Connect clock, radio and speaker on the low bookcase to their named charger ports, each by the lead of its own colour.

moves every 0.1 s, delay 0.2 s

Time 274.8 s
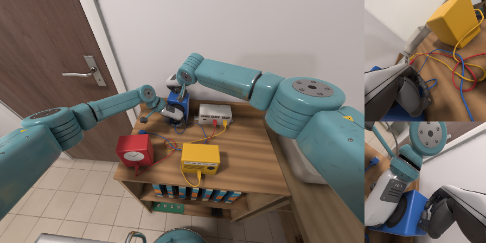C549 R497600377523593530423499564000t518537604i519559605m506543572e555546298 L493631356507599508400507502000t517461606i519448608m506455563e423568303 E506549

Rm500500498 L500502505
Rt500498502i500501502 L502501504
L502499503
Rm500500501
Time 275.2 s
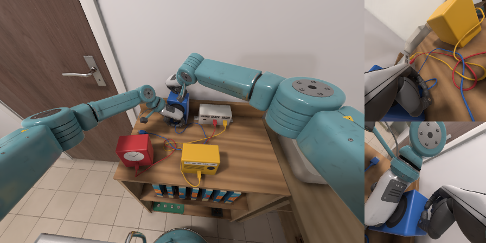C549 R496600377523593530423499564000t518537604i519559605m506543569e555546298 L493632357507599508400507502000t517461606i519448608m506455563e423568303 E506549

Rt500497502m500500502 L500499503
hold
Rm500500502
L500499503
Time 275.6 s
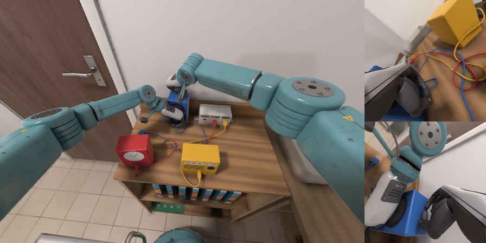C549 R497600377523593530423499564000t518537604i519559605m507543571e555546298 L493631357507599508400507501000t517461606i519448608m506455563e423568303 E506549

Rt500499501i500500502
Rm500500498
hold
Rm500500498
Rt500498502
Ri500501503
Rm500500501
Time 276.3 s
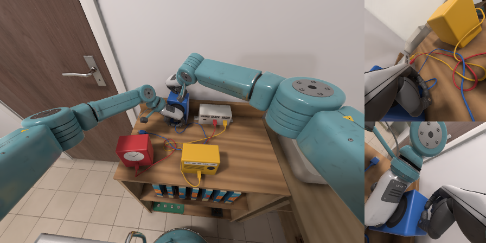C549 R496600377523593530423499564000t518536604i519559605m507543570e555546298 L493631357507599508400507502000t517461606i519448608m506455563e423568303 E506549

Rt500497502
Rm500500502
L500498503
Rm500500502 L501497503
L501496504
R500513497t500498502 L501497505
R500514496 L501497506
R500515495m500500499 L501497507
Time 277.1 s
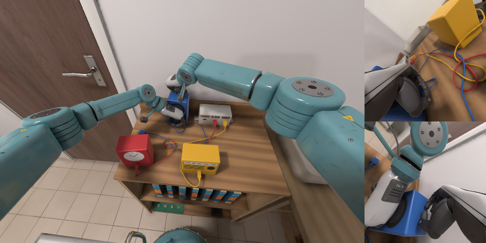C549 R496600377523593530423499564000t518536604i519559605m507543572e555546298 L493631357506600507400506502000t517461606i519448608m506455563e423568303 E506549

L501497508
hold
Rt500497502
Rm500500501
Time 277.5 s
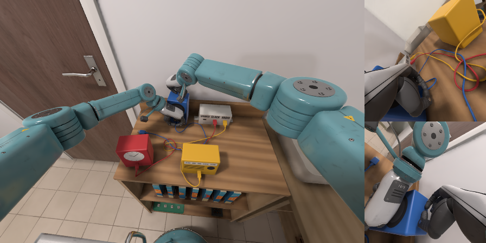C549 R497600377523593530423498564000t517537604i518559605m507543571e555546298 L493630357507600507400507502000t517461606i519448608m506455563e424568303 E506549

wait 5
R499516495m500501499 L501497506
R499518493 L501497507
R499519492i500500502e502513499 L501496508
R499520492t501498502e501515498 L500495509e503493504
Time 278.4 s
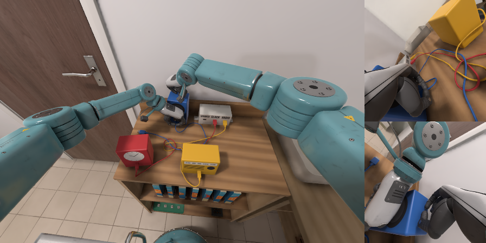C549 R497600377523593530423498564000t517537604i518560605m507544571e556546298 L493630357507600507400507502000t517461606i519448608m506455563e424568303 E506549

R499521493t501499501i500498501m500500499
Rt501500501i500497501m500500497
Rt501501500i500495500 L500497508
Rt501502500m500500497
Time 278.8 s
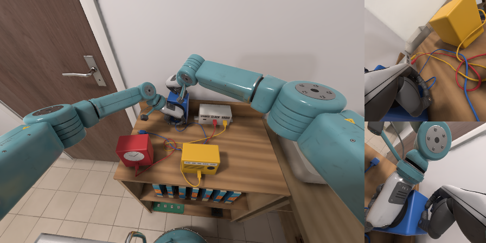C549 R496600376522593531423497564000t517537604i518561605m507544570e557548298 L493630358507600507400506502000t518461606i519448608m506455563e425567304 E506549

Ri501494500m500500497
Rm500500497
Rm500500497
hold
Rm500501498
hold
